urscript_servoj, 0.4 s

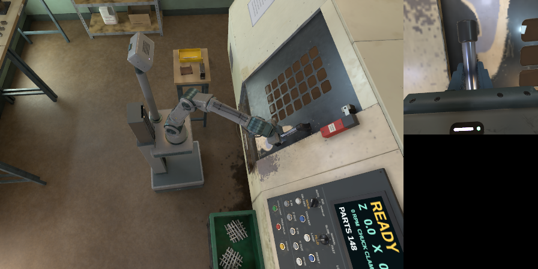R joints 25 15 -17 68 37 61 -45, 602 -290 497, 75 -3 -66, 4 100 1, 22. Torso joints 512. Base. Camera 127 -704 1545, 7 41 -91, 99 -13 1
servoj([0.4352, 0.2609, -0.2983, 1.1854, 0.6444, 1.0642, -0.7835])
rq_move(203)
set_torso([0.512])
set_base([0.000, 0.000, 0.0000])

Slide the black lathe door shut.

servoj([0.4798, 0.3010, -0.3065, 1.1350, 0.6714, 1.0780, -0.8135])
rq_move(255)
set_base([0.000, 0.000, 0.0024])
